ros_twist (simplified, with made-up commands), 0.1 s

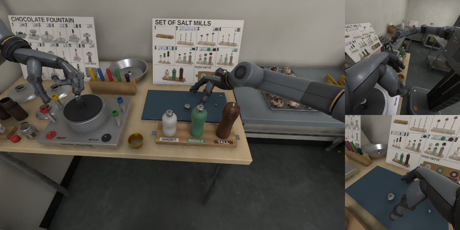R 647 -107 926, -17 56 -81, 98 15 -10, 96, tips 16 -12 122, 28 99 126, 6 102 125, -13 40 67. L 455 292 1112, -64 -32 -70, -44 90 0, 56, tips 16 -10 124, 27 -83 125, 6 -83 124, -13 -40 67. Base. Head 0 49. Camera 129 0 1397, 66 0 -75, 0 -100 0

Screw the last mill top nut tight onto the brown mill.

right_twist: {linear: {x: -0.017, y: 0.010, z: 0.007}, angular: {x: -0.35, y: 0.00, z: -0.35}}
right_gripper: {position: 0.076}
right_thumb: {thumb_x: 0.000, thumb_y: 0.035, thumb_z: -0.002}
right_index: {index_x: -0.001, index_y: -0.012, index_z: 0.002}
right_middle: {middle_x: 0.000, middle_y: -0.026, middle_z: 0.001}
right_ring: {ring_x: 0.000, ring_y: 0.000, ring_z: 0.000}
left_twist: {linear: {x: 0.000, y: 0.000, z: 0.000}, angular: {x: 0.00, y: 0.00, z: 0.00}}
left_gripper: {position: 0.056}
left_thumb: {thumb_x: 0.000, thumb_y: 0.000, thumb_z: 0.000}
left_index: {index_x: 0.000, index_y: 0.000, index_z: 0.000}
left_middle: {middle_x: 0.000, middle_y: 0.000, middle_z: 0.000}
left_ring: {ring_x: 0.000, ring_y: 0.000, ring_z: 0.000}
cmd_vel: {linear: {x: 0.000, y: 0.000}, angular: {z: 0.00}}
head: {pan: 0.00, tilt: 0.00}
